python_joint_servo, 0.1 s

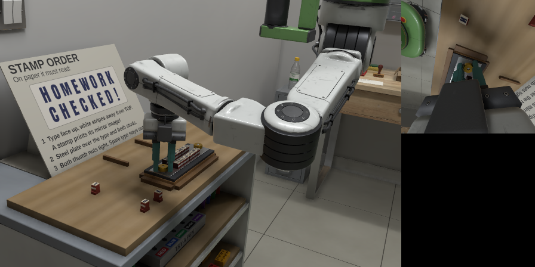R joints -94 73 87 110 -75 -98 -136, 654 248 62, 1 0 -100, 85 53 0, 23. Torso joints 374. Base. Camera 184 1010 487, 42 -84 -35, -88 -47 7
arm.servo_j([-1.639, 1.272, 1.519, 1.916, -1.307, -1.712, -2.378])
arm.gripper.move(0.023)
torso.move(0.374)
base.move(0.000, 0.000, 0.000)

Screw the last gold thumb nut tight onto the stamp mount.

arm.servo_j([-1.637, 1.323, 1.561, 1.917, -1.342, -1.661, -1.875])
arm.gripper.move(0.012)
